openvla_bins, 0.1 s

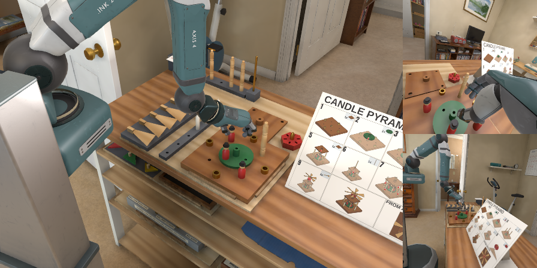R 103 -7 1102, 9 47 88, 100 -3 -8, 35, tips 15 21 125, 23 71 126, 6 71 125. Base. Camera 843, -1 -78 -63

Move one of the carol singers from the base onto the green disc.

128 123 134 121 119 120 80 128 131 128 128 128 128 128 128 128 128 128 128
